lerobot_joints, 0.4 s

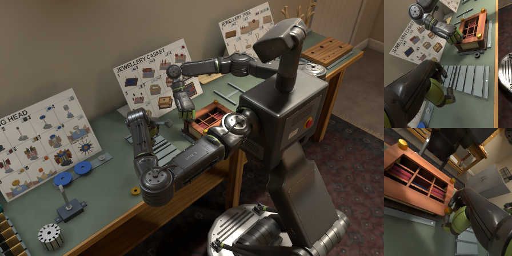R joints 81 -8 -90 47 118 -98 -115, 430 91 81, 0 7 -100, -98 18 1, 13, tips 18 27 107, 18 66 108, 6 43 74, -10 40 66, -21 39 60. L joints 107 95 -106 124 105 -58 -26, 353 324 159, 0 -1 -100, -64 77 -1, 16, tips 17 -25 107, 18 -69 107, 6 -43 74, -10 -41 66, -21 -39 60. Torso joints 390. Base. Camera -510 877 1125, 56 -49 -67, -66 -75 -1
{"right_j1.pos": 81.0, "right_j2.pos": -7.6, "right_j3.pos": -89.5, "right_j4.pos": 46.7, "right_j5.pos": 118.0, "right_j6.pos": -97.6, "right_j7.pos": -115.3, "right_grip.pos": 14, "right_thumb_x.pos": 17.8, "right_thumb_y.pos": 26.9, "right_thumb_z.pos": 106.6, "right_index_x.pos": 17.8, "right_index_y.pos": 66.4, "right_index_z.pos": 107.7, "right_middle_x.pos": 6.1, "right_middle_y.pos": 43.5, "right_middle_z.pos": 74.2, "right_ring_x.pos": -9.7, "right_ring_y.pos": 40.1, "right_ring_z.pos": 65.9, "right_little_x.pos": -21.0, "right_little_y.pos": 39.4, "right_little_z.pos": 59.5, "left_j1.pos": 107.5, "left_j2.pos": 95.4, "left_j3.pos": -106.0, "left_j4.pos": 124.2, "left_j5.pos": 104.8, "left_j6.pos": -57.7, "left_j7.pos": -25.7, "left_grip.pos": 16, "left_thumb_x.pos": 17.4, "left_thumb_y.pos": -25.4, "left_thumb_z.pos": 106.7, "left_index_x.pos": 17.5, "left_index_y.pos": -68.9, "left_index_z.pos": 107.3, "left_middle_x.pos": 6.4, "left_middle_y.pos": -43.3, "left_middle_z.pos": 74.3, "left_ring_x.pos": -9.6, "left_ring_y.pos": -40.5, "left_ring_z.pos": 66.4, "left_little_x.pos": -20.8, "left_little_y.pos": -38.7, "left_little_z.pos": 59.8, "t1.pos": 390.5, "forward.pos": 0.0, "left.pos": 0.0, "turn_left.pos": 0.0}

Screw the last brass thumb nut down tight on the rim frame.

{"right_j1.pos": 79.7, "right_j2.pos": -2.1, "right_j3.pos": -87.6, "right_j4.pos": 54.3, "right_j5.pos": 118.2, "right_j6.pos": -90.0, "right_j7.pos": -102.5, "right_grip.pos": 7, "right_thumb_x.pos": 17.7, "right_thumb_y.pos": 29.8, "right_thumb_z.pos": 105.8, "right_index_x.pos": 17.7, "right_index_y.pos": 62.5, "right_index_z.pos": 107.1, "right_middle_x.pos": 6.1, "right_middle_y.pos": 43.4, "right_middle_z.pos": 73.7, "right_ring_x.pos": -9.7, "right_ring_y.pos": 40.1, "right_ring_z.pos": 66.0, "right_little_x.pos": -21.5, "right_little_y.pos": 39.4, "right_little_z.pos": 59.3, "left_j1.pos": 107.4, "left_j2.pos": 95.4, "left_j3.pos": -106.0, "left_j4.pos": 124.2, "left_j5.pos": 104.8, "left_j6.pos": -57.7, "left_j7.pos": -25.6, "left_grip.pos": 17, "left_thumb_x.pos": 18.2, "left_thumb_y.pos": -24.8, "left_thumb_z.pos": 106.6, "left_index_x.pos": 17.5, "left_index_y.pos": -68.8, "left_index_z.pos": 107.3, "left_middle_x.pos": 6.4, "left_middle_y.pos": -43.6, "left_middle_z.pos": 73.9, "left_ring_x.pos": -9.7, "left_ring_y.pos": -40.6, "left_ring_z.pos": 66.5, "left_little_x.pos": -20.6, "left_little_y.pos": -38.6, "left_little_z.pos": 59.8, "t1.pos": 390.5, "forward.pos": 0.0, "left.pos": -0.1, "turn_left.pos": 0.0}
